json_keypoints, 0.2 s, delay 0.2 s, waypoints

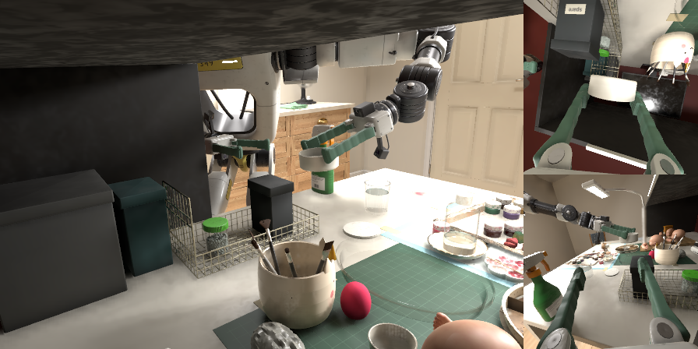R 327 165 183, 47 88 0, 88 -47 0, 106. L 527 359 220, 48 -81 -34, 86 51 -1, 82. Camera 1275 394 377, -94 -21 -27, -20 98 -5
{"right": {"points": [270.9, 58.8, 182.9, 271.3, 194.4, 182.6, 382.9, 135.2, 183.0]}, "left": {"points": [470.2, 456.5, 260.5, 571.5, 385.5, 219.0, 483.4, 333.1, 220.0]}}

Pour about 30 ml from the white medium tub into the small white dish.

{"right": {"points": [271.4, 59.2, 182.5, 271.3, 194.8, 182.8, 383.2, 136.0, 182.8]}, "left": {"points": [556.9, 488.9, 248.1, 667.0, 458.2, 190.4, 613.4, 386.8, 195.3]}}
